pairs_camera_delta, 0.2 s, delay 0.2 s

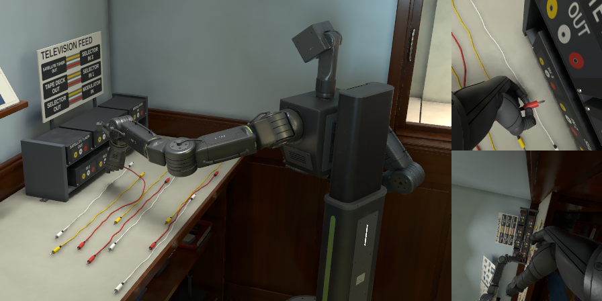R 270 26 2272, -64 -28 -72, -73 -9 68, 81, tips 13 -11 103, 18 89 104, 4 90 105, -10 90 102, -23 87 86. L -401 48 2109, -16 21 96, 23 -94 25, 2, tips 14 -28 91, 15 -46 92, 5 -37 56, -8 -35 50, -18 -34 45. Base. Camera 892, 3 -93 -36

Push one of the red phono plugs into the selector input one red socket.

R: position x=+0 y=+0 z=+0 rotation rx=+0.0 ry=-0.1 rz=+0.1 thumb thumb_x=+0 thumb_y=+0 thumb_z=+0 index index_x=+0 index_y=+0 index_z=+0 middle middle_x=-1 middle_y=+0 middle_z=+0 ring ring_x=+0 ring_y=+0 ring_z=+0 little little_x=+0 little_y=+1 little_z=+0 | L: position x=-26 y=+28 z=+19 rotation rx=+3.6 ry=-5.5 rz=-4.0 grip=-1 thumb thumb_x=+0 thumb_y=-5 thumb_z=-2 index index_x=+1 index_y=+5 index_z=-3 middle middle_x=+0 middle_y=+0 middle_z=-1 ring ring_x=+0 ring_y=+0 ring_z=+0 little little_x=+0 little_y=-1 little_z=-1 | base forward=+0 left=+0 turn_left=+0.0
